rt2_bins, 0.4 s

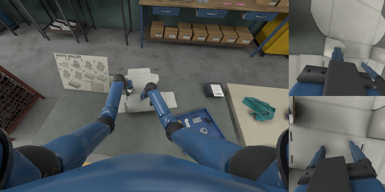R 600 -15 18, 27 13 -95, 43 -90 0, 80. L 668 121 55, 37 -19 -91, 9 -97 24, 0. Base. Head 0 58. Camera 95 -1 841, 53 0 -85, 0 -100 0

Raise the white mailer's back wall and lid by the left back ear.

0 128 128 128 128 128 128 39 126 149 140 128 128 128 255 128 128 128 128 128
